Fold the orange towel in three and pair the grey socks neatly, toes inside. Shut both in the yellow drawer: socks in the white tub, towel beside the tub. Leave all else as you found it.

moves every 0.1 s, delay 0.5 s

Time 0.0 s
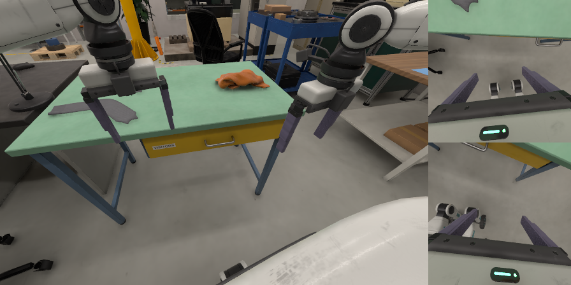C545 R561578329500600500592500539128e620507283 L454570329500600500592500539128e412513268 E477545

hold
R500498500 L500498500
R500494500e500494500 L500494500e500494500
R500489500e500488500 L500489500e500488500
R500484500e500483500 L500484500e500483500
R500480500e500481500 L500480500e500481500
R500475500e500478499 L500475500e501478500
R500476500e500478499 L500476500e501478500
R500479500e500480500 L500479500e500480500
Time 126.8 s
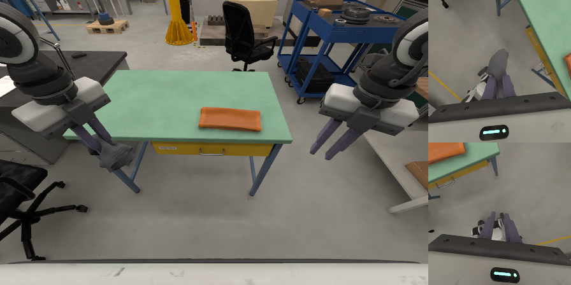C552 R569585310500600501587500451026e628520261 L431584310499600500549501587014e373535266 E500552

R467528516510513506500e485509522
R467529516510513506500
R467528516511513506500
R467528516511513506500
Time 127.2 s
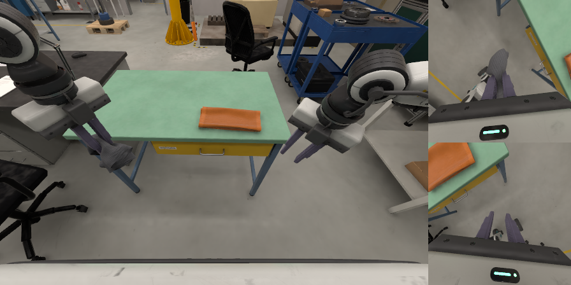C552 R555598317494599516576515436034e625523268 L431584310499600500549501587014e373535266 E500552

R468528516510512507500
R469528516510512506500
R469528516510513506500
R468527516511513506500
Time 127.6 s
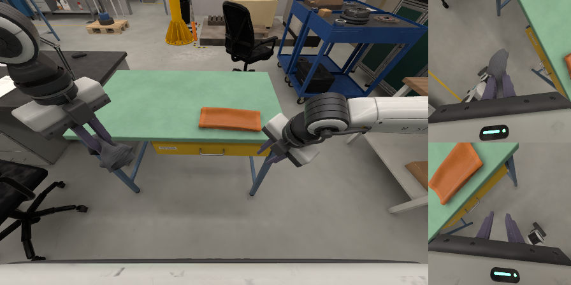C552 R540611324490594532560531427034e617528278 L431584310499600500549501587014e373535266 E500552

R469527516511513506500
R469527516510513506500
R469527516510512506500
R470527516511512506500e457531504
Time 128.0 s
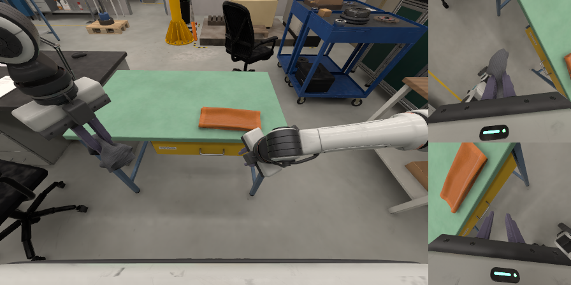C552 R526624331490587548543547423034e606539289 L431584310499600500549501587014e373535266 E500552

R472528515510512505500e448514509
R473527516509512505500e443502510
R478523518508510504500e450502504
R484522518506507503500e462507498
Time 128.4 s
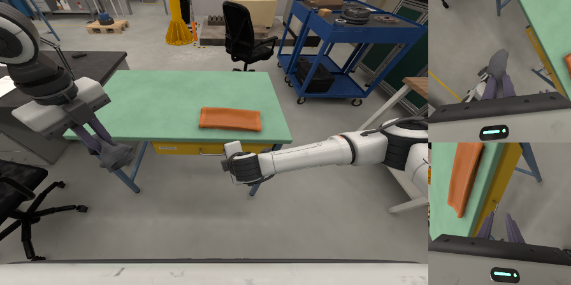C552 R512636338493578562523562425034e590556294 L431584310499600500549501587014e373535266 E500552

R491522519503504502500e474509496
R495520521501502501500e483510495
R499519522e488509495
R500519521500500501500e490510494
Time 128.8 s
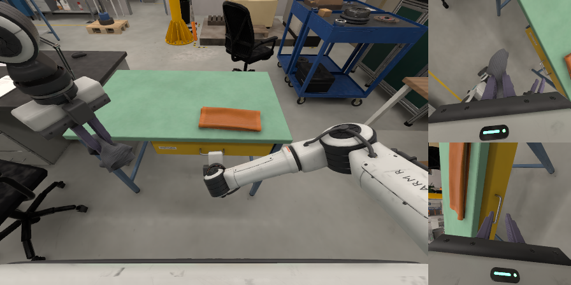C552 R500648345499568573504573432034e568563298 L431584310499600500549501587014e373535266 E500552

R501518522e489510494
R501517520
R500510512500499500500
hold
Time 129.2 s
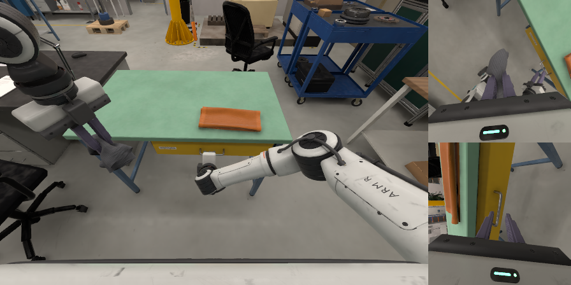C552 R496657354502565576498576435034e554567296 L431584310499600500549501587014e373535266 E500552

hold
R500500500500500500466
hold
hold
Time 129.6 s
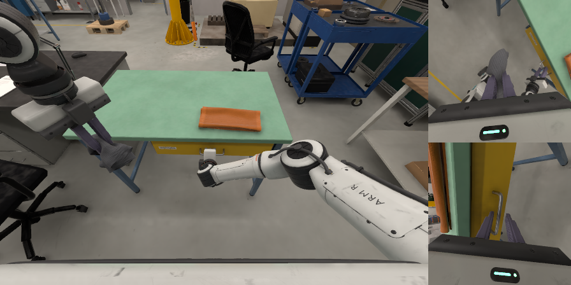C552 R496665363502565576498576435034e549572293 L431584310499600500549501587014e373535266 E500552

hold
hold
hold
hold
hold
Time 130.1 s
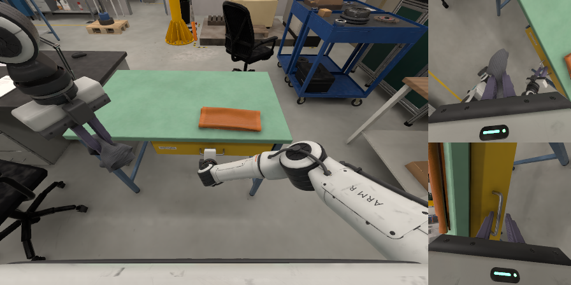C552 R496665363502565576498576436034e549572293 L431584310499600500549501587014e373535266 E500552

R500503483
R499504468498500500500e504497502
R499505457496500500500e505496503
R499506455493500500500e507498502
R499506454490500500500e509497503
R499507452486500500500
